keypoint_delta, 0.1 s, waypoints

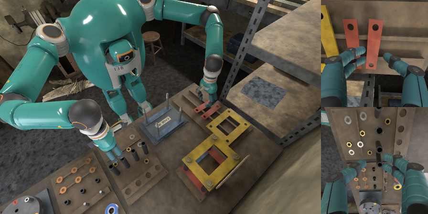R -194 535 212, 0 100 0, 61 0 -79, 33, tips 0 -26 145, 12 25 146, -12 25 147. L 205 648 520, 2 100 -4, -59 4 81, 35, tips 0 27 145, 12 -26 147, -12 -26 146. Base. Camera 705, -4 80 60, 100 5 0

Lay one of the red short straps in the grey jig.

R499500499499500505505500498t500500500i500500500m500500500 L501529496503501502498501498t500500500i500500500m500500500 B500500500
